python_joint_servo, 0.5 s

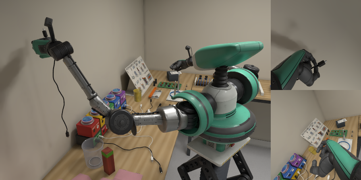R joints 61 78 -48 120 59 -49 115, 552 -242 361, 51 72 -47, 76 -63 -16, 16, tips 17 25 107, 17 69 108, 7 44 74, -10 40 66, -21 39 60. L joints 99 72 -33 65 78 -62 84, 511 583 715, 84 -55 3, -55 -83 14, 0, tips 17 -38 106, 19 -53 108, 7 -44 68, -10 -42 60, -22 -40 54. Torso joints 346. Base. Camera -451 842 895, 72 -54 -43, -62 -79 -4
right.servo_j([1.060, 1.354, -0.830, 2.086, 1.021, -0.854, 2.015])
right.gripper.move(0.016)
right.move_thumb(0.017, 0.025, 0.107)
right.move_index(0.017, 0.069, 0.108)
right.move_middle(0.007, 0.044, 0.074)
right.move_ring(-0.010, 0.040, 0.066)
right.move_little(-0.021, 0.039, 0.060)
left.servo_j([1.735, 1.255, -0.581, 1.138, 1.364, -1.082, 1.458])
left.gripper.move(0.000)
left.move_thumb(0.017, -0.038, 0.106)
left.move_index(0.019, -0.053, 0.108)
left.move_middle(0.007, -0.044, 0.068)
left.move_ring(-0.010, -0.042, 0.060)
left.move_little(-0.022, -0.040, 0.054)
torso.move(0.346)
base.move(0.000, 0.000, 0.000)

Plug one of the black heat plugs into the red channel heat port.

left.move_thumb(0.018, -0.042, 0.105)
left.move_index(0.020, -0.049, 0.106)
left.move_middle(0.007, -0.043, 0.068)
left.move_ring(-0.010, -0.041, 0.061)
left.move_little(-0.021, -0.041, 0.055)
